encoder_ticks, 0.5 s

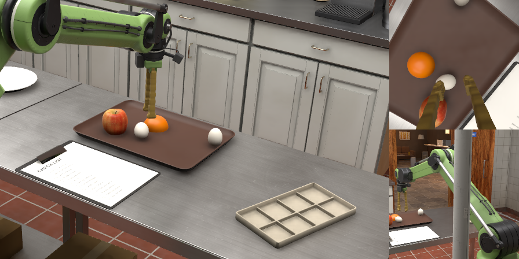R joints -6 58 106 0 89 50, 1009 102 107, 0 0 -100, -69 -73 0, 38. Torso joints 312. Camera -419 -840 867, 79 44 -43, 51 -86 7
1979,2706,3255,2046,3063,2612,38,312

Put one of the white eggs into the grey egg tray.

1957,2729,3241,2048,3062,2402,53,312
